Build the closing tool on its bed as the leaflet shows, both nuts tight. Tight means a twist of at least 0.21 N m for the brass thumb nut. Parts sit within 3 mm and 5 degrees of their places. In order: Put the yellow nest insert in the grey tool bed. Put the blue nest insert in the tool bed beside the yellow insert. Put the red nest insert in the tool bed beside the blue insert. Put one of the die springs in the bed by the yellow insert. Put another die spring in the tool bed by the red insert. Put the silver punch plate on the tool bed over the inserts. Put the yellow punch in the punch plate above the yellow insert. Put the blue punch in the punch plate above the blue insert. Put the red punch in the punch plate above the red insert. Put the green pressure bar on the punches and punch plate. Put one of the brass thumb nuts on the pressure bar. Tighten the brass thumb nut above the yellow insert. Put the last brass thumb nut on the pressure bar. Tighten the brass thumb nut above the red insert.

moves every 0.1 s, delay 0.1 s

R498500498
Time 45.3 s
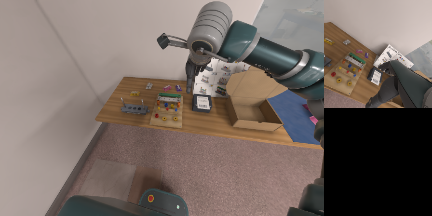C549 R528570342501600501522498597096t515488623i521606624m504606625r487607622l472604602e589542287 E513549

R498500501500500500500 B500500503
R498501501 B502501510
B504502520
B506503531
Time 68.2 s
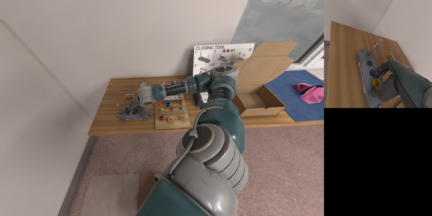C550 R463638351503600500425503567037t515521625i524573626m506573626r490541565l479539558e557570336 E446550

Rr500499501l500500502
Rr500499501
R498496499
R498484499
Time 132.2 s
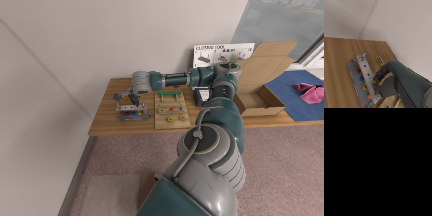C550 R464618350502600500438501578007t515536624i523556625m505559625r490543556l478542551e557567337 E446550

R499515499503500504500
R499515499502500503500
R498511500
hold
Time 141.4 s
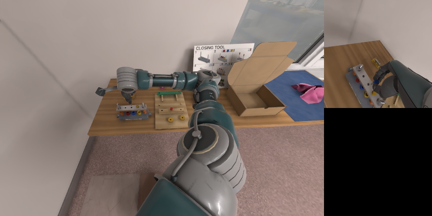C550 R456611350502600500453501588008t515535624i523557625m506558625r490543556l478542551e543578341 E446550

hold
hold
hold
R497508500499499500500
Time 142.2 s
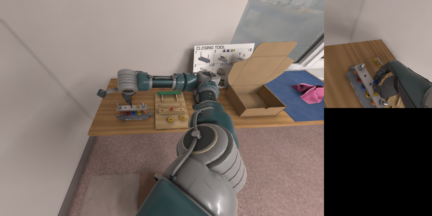C550 R455616351502600498452503588008t515535624i523557625m506558625r490543556l478542551e543579340 E446550

R498507500
R498505500
hold
hold
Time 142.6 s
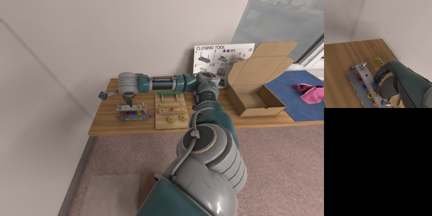C550 R455618351502600498452503588008t515535624i523557625m506558625r490543556l478542551e543579340 E446550

hold
hold
hold
hold
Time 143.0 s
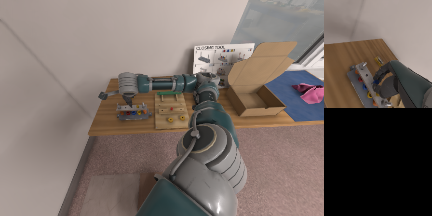C550 R455618351502600498452503588008t515535624i523557625m506558625r490543556l478542551e543579340 E446550

R498509499
R499515499501500499500
R499515499
R498511499
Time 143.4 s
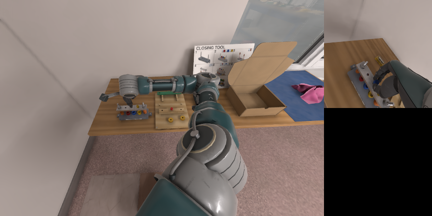C550 R455621350503600499452502588008t515535624i523557625m506558625r490543556l478542551e544580340 E446550

hold
hold
hold
R498502500t500506498i500497499m500497499
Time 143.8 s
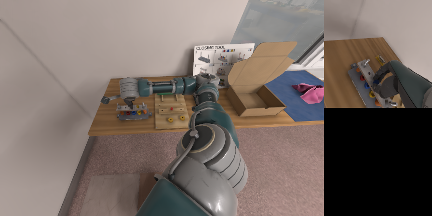C550 R455623350503600499452502588008t515535624i523557625m506558625r490543556l478542551e544581340 E446550

Rt500501500i500499500m500499500
Rt500499500i500501500m500501500
Rt500498500i500502500m500502500
Rt500498500i500503500m500502500
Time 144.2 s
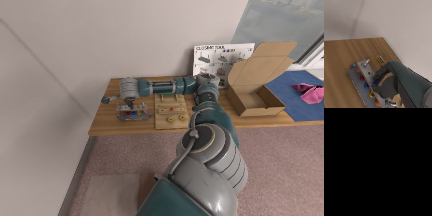C550 R455623350503600499452502588011t515533624i524558625m506560625r490543556l478542551e544581340 E446550

Rt500498500i500503500m500503500
Rt500495500i500507500m500506500r500500503l501498502
Rr500499504l500499503
Rr500498507l501498505
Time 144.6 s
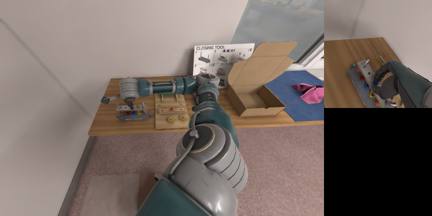C550 R455623350503600499452502588020t515529624i524564625m506565625r490542558l478541552e544581340 E446550

Ri500502500l500499504
R498496500r500500503
R499484500500502500500r500500502l500500502
R506476500500504500500r500500502
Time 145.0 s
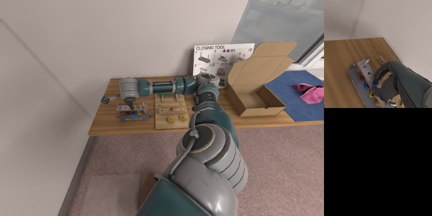C550 R455621350503600499452502588024t515527624i524567625m506567625r490541563l478540557e543580340 E446550

R518475501500506500500l501500502
R532481502500508500500r500500502
R544489502500509500500
R550498502500509500500
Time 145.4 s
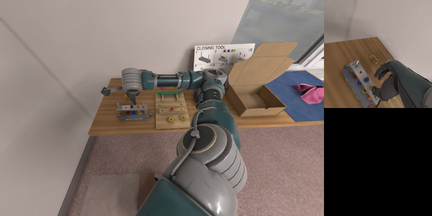C550 R464612351502600499460502592024t515527624i524567625m506567625r490541565l479539559e550574339 E446550

R551504502500510500500
R549509502499510500500e557429456
R548512503499510500500e548433452
R548515504500510500500
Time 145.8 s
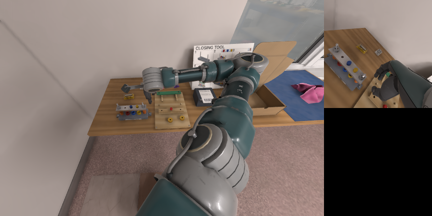C550 R488613353501600499475501597024t515527624i524567625m506567625r490541566l479540559e572548325 E446550

R548517503500510499500
R543519502500509499500
R536519502500508500500
R525518501500506500500
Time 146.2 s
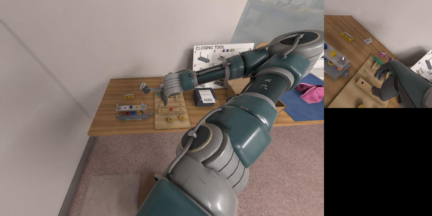C550 R508619354500600499489501599024t515527624i524567625m506567625r490541566l479540559e580535313 E446550

R512515501500504499500
R501511501
R497507500
hold
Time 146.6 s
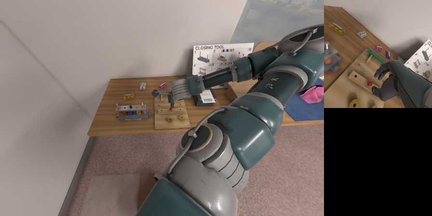C550 R514624355500600499494501600024t515527624i524567625m506567625r490541566l479540559e580535312 E446550

hold
hold
hold
hold
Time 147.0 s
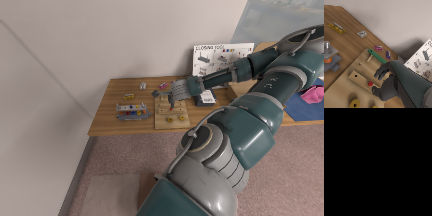C550 R514624354500600500494501600024t515527624i524567625m506567625r490541566l479540559e581534312 E446550

hold
R496510500t500501500m500499499
R496518501t501505499i500497499m500496499r500500498l500500499
R496522501t500501500i500499500m500499500r500499500l500499500
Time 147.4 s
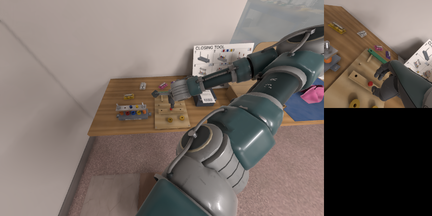C550 R514627355500600499494501600024t515528624i524567625m506566625r490541566l479540559e580536314 E446550

R497521500500501500500t500505499i500497499m500497499r500500499l500500499
R497517499t500498501i500501501m500502501r500500501l500500501
R497511499
R497506500t500497501m500502501
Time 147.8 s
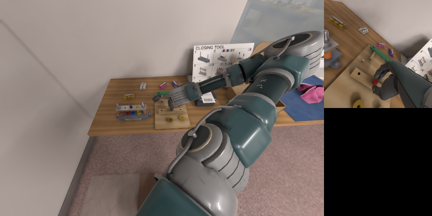C550 R514634355500600500494500600020t515530624i524565625m506565625r490540566l478539559e579540317 E446550

hold
R497502500
hold
hold
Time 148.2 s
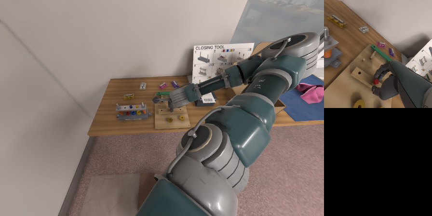C550 R514634355500600500494500600023t515528624i524566626m506566626r490540566l478539559e579540317 E446550

hold
hold
Rt500505500i500494500m500495500
hold
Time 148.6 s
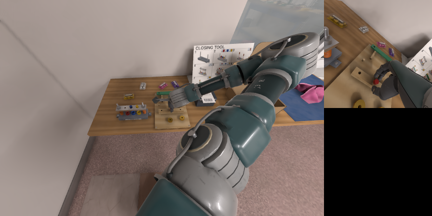C550 R514634355500600500494500600022t515528624i524566626m506566626r490540566l478539559e579540317 E446550

Rt500505500i500493500m500494500
Rt500504500i500493500m500494500
Rt500504500i500493500m500494500
Rt500502499i500497499m500498499
